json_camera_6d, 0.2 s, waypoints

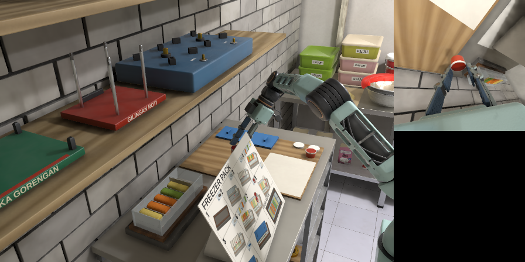R 158 49 1361, -51 82 24, 27 43 -86, 42. Base. Camera 825, -5 -89 -46
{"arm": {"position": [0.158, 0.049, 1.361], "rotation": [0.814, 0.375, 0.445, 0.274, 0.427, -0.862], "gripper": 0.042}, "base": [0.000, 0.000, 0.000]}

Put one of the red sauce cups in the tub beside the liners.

{"arm": {"position": [0.108, 0.057, 1.336], "rotation": [0.808, 0.382, 0.450, 0.275, 0.431, -0.860], "gripper": 0.032}, "base": [0.000, 0.000, 0.000]}
